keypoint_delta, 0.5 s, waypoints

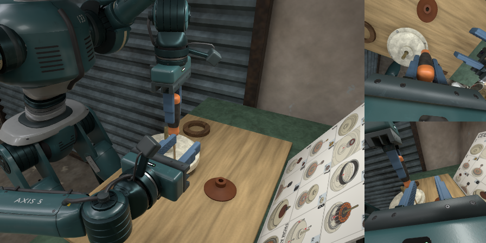R 3 296 432, 50 0 86, 86 0 -50, 44. L -20 278 528, 0 100 0, -33 0 -94, 29. Base. Camera 1318, 0 49 87, 100 0 0

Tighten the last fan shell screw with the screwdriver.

R500500500 L499500497530500532471499470
